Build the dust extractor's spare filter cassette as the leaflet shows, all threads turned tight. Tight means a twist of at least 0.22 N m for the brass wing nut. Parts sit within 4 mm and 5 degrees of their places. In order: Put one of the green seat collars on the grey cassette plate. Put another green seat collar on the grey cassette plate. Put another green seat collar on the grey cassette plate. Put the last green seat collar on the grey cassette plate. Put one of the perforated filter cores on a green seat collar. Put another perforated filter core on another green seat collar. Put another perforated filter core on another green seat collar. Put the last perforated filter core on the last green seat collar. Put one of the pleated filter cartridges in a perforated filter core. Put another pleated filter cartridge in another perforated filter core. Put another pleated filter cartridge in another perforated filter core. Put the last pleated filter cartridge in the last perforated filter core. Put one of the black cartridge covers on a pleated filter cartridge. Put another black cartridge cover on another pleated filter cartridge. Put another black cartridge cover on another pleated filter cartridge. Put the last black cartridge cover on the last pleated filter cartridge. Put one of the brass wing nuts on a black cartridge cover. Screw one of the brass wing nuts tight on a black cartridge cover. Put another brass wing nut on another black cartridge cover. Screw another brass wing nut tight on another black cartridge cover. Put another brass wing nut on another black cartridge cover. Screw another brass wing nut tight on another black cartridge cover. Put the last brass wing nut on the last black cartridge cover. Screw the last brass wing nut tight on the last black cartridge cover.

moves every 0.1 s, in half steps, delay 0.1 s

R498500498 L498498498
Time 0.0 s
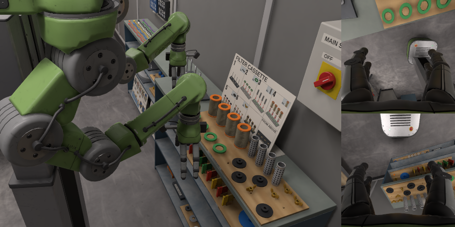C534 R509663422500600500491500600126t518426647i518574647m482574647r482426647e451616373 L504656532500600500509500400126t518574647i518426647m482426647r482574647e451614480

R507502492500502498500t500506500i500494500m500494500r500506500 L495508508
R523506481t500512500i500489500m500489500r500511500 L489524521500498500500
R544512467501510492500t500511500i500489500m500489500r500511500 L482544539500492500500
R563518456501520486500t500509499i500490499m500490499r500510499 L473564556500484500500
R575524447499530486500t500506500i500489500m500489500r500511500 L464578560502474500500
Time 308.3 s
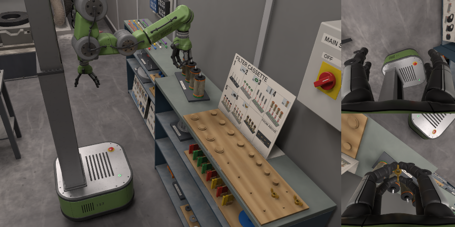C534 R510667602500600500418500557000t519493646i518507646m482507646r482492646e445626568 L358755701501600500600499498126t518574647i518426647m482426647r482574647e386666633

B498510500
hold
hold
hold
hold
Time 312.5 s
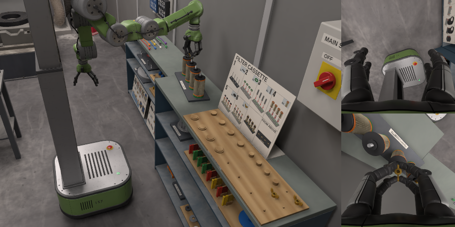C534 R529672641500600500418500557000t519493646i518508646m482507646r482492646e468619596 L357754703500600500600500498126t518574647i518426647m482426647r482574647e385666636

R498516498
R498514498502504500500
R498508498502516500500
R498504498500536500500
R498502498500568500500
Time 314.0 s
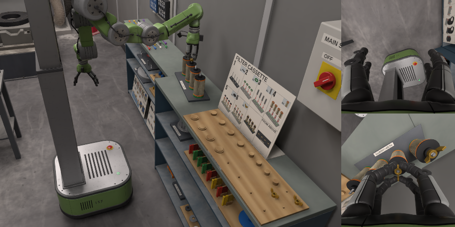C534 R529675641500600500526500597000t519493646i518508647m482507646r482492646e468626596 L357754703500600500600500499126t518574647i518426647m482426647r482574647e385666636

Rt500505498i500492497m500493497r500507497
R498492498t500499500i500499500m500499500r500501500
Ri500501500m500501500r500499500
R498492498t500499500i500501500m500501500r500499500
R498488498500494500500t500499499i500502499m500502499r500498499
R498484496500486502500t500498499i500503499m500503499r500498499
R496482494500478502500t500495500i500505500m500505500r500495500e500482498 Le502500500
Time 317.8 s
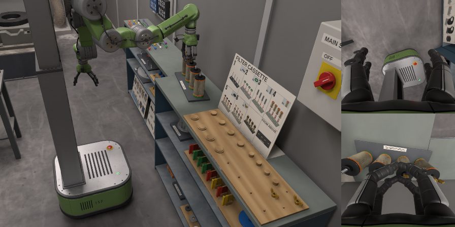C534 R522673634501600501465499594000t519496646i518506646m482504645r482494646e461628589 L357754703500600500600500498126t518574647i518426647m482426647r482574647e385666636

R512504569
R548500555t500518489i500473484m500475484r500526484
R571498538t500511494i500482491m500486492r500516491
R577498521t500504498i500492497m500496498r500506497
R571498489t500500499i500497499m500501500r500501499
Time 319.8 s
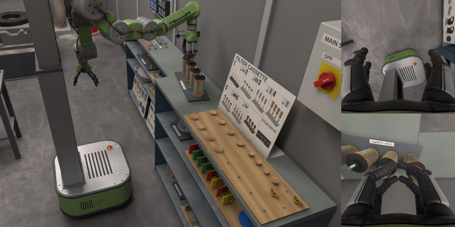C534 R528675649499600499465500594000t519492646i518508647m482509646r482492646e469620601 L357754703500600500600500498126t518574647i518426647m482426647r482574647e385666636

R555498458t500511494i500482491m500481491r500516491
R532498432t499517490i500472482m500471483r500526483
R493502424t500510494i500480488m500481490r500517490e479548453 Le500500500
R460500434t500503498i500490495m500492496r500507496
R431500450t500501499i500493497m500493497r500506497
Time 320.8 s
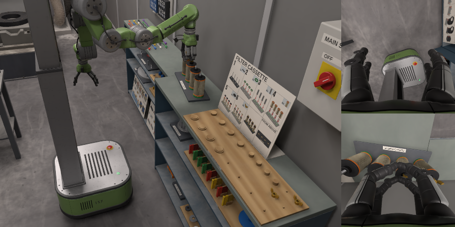C534 R522674635501600501465499594000t518495645i518504645m482504644r482494645e460628590 L357754703500600500600500498126t518574647i518426647m482426647r482574647e385666636

R520504565t500519490i500471482
R555500551t500516491i500476485m500478486r500524486
R574496533t500509496i500485492m500487493r500515493
R577498515t500501499i500495497m500497498r500504498
R569498482t500498500i500499499m500501500r500499500
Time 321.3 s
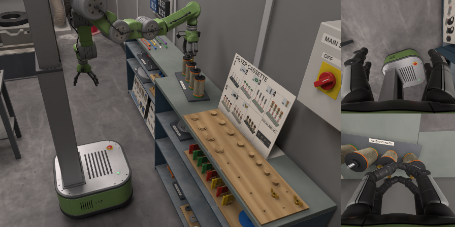C534 R531675650499600499465500594000t518495645i518505646m482505645r482494645e473615602 L357754703500600500600500498126t518574647i518426647m482426647r482574647e385666636

R551496451t500498500i500499499m500501500
R524498428t500498500
R491500424t500506497i500487494m500489494r500512494
R456502437t500514492i500477486m500477487r500523487
R431500456t500517489i500472482m500474483r500526483
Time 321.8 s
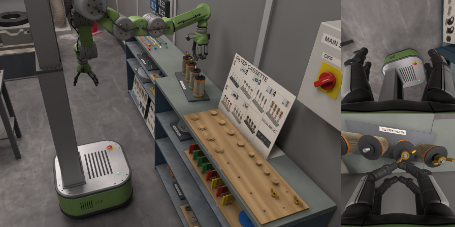C534 R539675639500600501465499594000t519493644i518506645m482506645r482494645e474618596 L357754703500600500600500499126t518574647i518426647m482426647r482574647e385666636

R416500477t500511494i500482489m500483490r500517490
R419500491t500503498i500492496m500493496r500507496
R450500499t500496501i500502501m500503501r500497501
R478504501
hold
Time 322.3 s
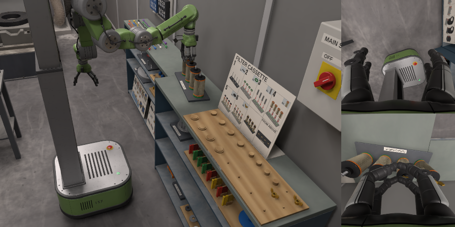C534 R522674633501600501465500594000t519491644i518506645m482505643r482492645e460630589 L357754703500600500600500498126t518574647i518426647m482426647r482574647e385666636

Rt500504499i500495498m500499500r500505498
R498500498t500509496i500487493m500493496r500513493
R498490500t500504498i500493496m500498499r500507496
R502476504t500492501i500508501m500511502r500493500e506476506 Le502500500
R517470519500492500500t500484502i500519503m500520504r500482503
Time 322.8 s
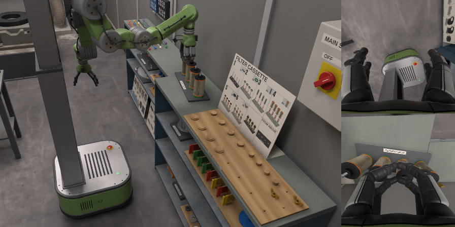C534 R522673633500600500465500594000t519492644i518504644m482505643r482493644e461628589 L357754703500600500600500498126t518574647i518426647m482426647r482574647e385666636

R530474532500484500500t500485502i500519503m500519503r500482503
R534486536500484500500m500512502r500488502
R530494532500488500500t500498501i500505501m500504501r500496501
R517498519i500501500r500500501
R504498506t500501500i500499500m500499500r500501500
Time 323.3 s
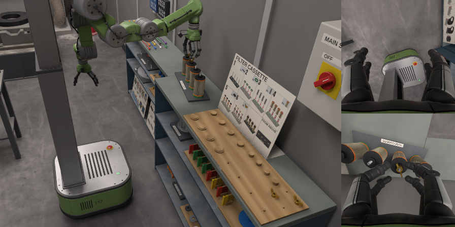C534 R529670641499600500455500589031t519477646i518523647m482524647r482475647e468619596 L357754703500600500600500498126t518574647i518426647m482426647r482574647e385666636

Rt500501500m500498500r500502500
Rt500501500
Rr500502500
Rt500501500i500499500m500499500
Rt500501500i500497500m500499500r500502500
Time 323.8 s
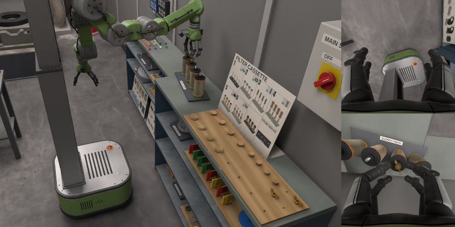C534 R529670641500600500455500589028t519478646i518522647m482523647r482478647e468620596 L357754703500600500600500499126t518574647i518426647m482426647r482574647e385666636

R498502498500494498500t500504500i500494500m500496500r500505500
R498504498500488498500t500504500i500494499m500495500r500506499
R498506498500480500500t500504500i500495499m500495500r500506499
R498506498500474500500t500504500m500495500r500504500
R500508496500470500500t500504499i500493498m500494498r500506498
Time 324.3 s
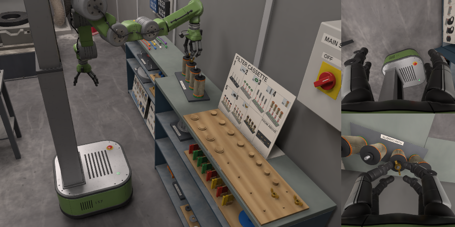C534 R529671641500600500446500584017t519483646i518516646m482518647r482484646e468620596 L357754703500600500600500498126t518574647i518426647m482426647r482574647e385666636

R500508496500470500500t500501500i500499500m500499500r500501500
R500506498500476500500t500503499i500495498m500494498r500506498
R498506498502484500500t500509497i500488495m500486495r500513495
R498514498502492500500t500501500i500499500m500499500r500501500
R498522498t500497501i500505502m500505502r500494502
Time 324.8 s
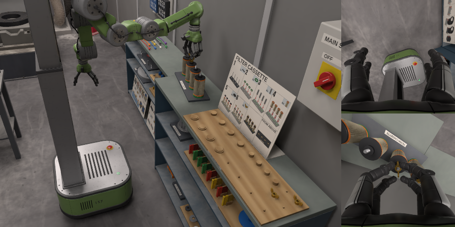C534 R529673641500600500430500571000t519490644i518506643m482507644r482494643e468621595 L357754703500600500600500498126t518574647i518426647m482426647r482574647e385666636

R498518498t500495502r500492503
Ri500506502r500494502
Ri500503501r500498501
hold
hold
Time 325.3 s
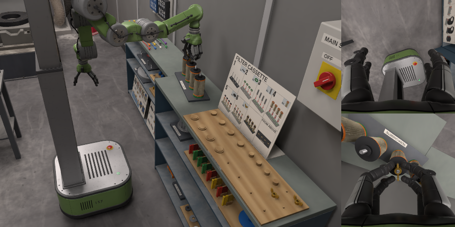C534 R529676641500600500429500571013t519486646i518515646m482514646r482485647e467622595 L357754703500600500600500498126t518574647i518426647m482426647r482574647e385666636

hold
Rt500504500i500496500m500496500r500505500
hold
Rt500504500i500495500m500496500r500505500
Rt500504500i500495500m500496500r500506500
Rt500504500i500495500m500496500r500506500
Rt500505500i500495500m500496500r500501499
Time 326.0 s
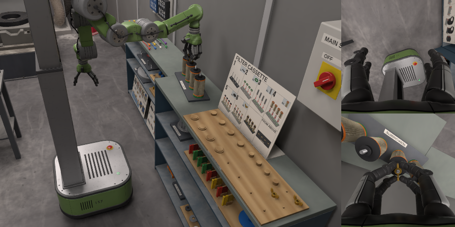C534 R529676641500600500429500571002t519491647i518509647m482509647r482491648e468622595 L357754703500600500600500498126t518574647i518426647m482426647r482574647e385666636

Rt500502499i500496498m500496498r500506497
Rt500510494i500484491m500484492r500518491
Rt500518490i500473484m500474485r500529484
Rt500522488i500470481m500471482r500533480
R498498498500520500500t500521488r500532480
R498498498500560500500m500471482
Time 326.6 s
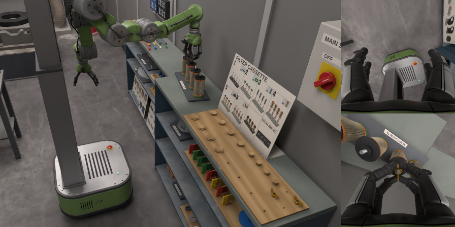C534 R529676641500600500430500571000t519493646i518507646m482507646r482493646e467622595 L357754703500600500600500498126t518574647i518426647m482426647r482574647e385666636

R498498498500594500500r500530481
R498498498500608500500
R498498498500610500500
R498498498500610500500
R498498498500610500500
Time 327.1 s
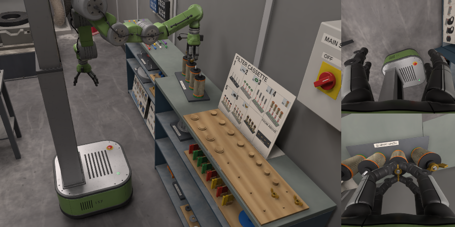C534 R529676641500600500508500600000t518493646i518507646m482507646r482494646e468626596 L357754703500600500600500498126t518574647i518426647m482426647r482574647e385666636

R498498498500610500500
R498498498500604500500
R498498498500592500500
R498498500500578500500
R498498500502562500500i500473483r500528482
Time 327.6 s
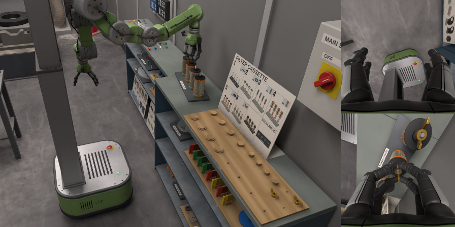C534 R529676641500600499583501556000t518492646i518506645m482508646r482495646e468628596 L357754703500600500600500498126t518574647i518426647m482426647r482574647e385666636

R498496498502546500500
R498498498500534500500
R500498500500522500500i500474484r500527484
R500496500500512498500
hold
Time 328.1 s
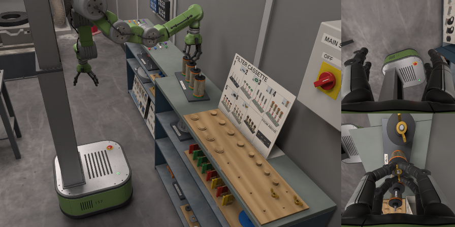C534 R529676641500600500596501527000t518491646i518505645m482509646r482496646e469628596 L357754703500600500600500498126t518574647i518426647m482426647r482574647e385666636

hold
Rt501519490i500480488m500473485r500521487
Rt500507497i500492496m500489496r500509496
Rt500499500i500501500m500500501r500499500
R498498498t500499500i500501500m500501500
Rt500499500i500502500m500502500r500499500
R498500498t500499499i500502500m500502499r500499499
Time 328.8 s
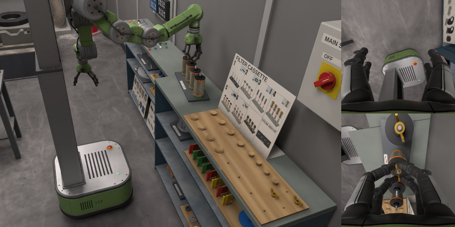C534 R529676641500600500597500526002t518488647i518507646m482512647r482493647e468628596 L357754703500600500600500498126t518574647i518426647m482426647r482574647e385666636

Rt500496499i500506500m500504499r500494499
Rt501495500i500508501m500505500r500491500
Rm500503500
Rt500499500
Rt500501500i500502500
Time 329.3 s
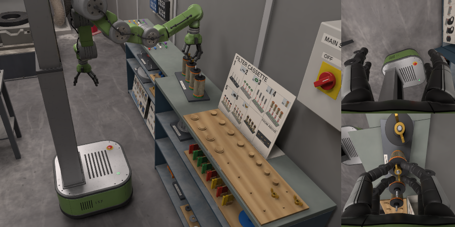C534 R529676641500600500597500526015t519483647i518514646m482516647r482485646e468628596 L357754703500600500600500499126t518574647i518426647m482426647r482574647e385666636

hold
Ri500501500
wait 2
R498478498t500495500i500506500m500505500r500495500
R500458496t500493500i500508500m500507500r500493500
R501446484
R500448464
